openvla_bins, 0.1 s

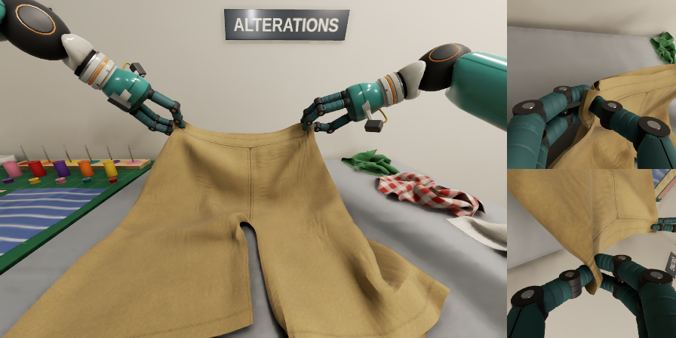R 137 -108 417, -81 29 51, -59 -39 -71, 0, tips 0 -6 142, 12 10 145, -12 10 145. L -184 -108 417, 56 40 72, 83 -27 -49, 0, tips 0 5 142, 12 -8 145, -12 -8 145. Base. Head 0 23. Camera 1003, 0 -92 -39

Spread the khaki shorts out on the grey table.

127 133 139 127 133 127 0 128 128 128 128 128 128 128 128 128 127 132 138 128 126 129 0 128 128 128 128 128 128 128 128 128 128 128 128 128 128
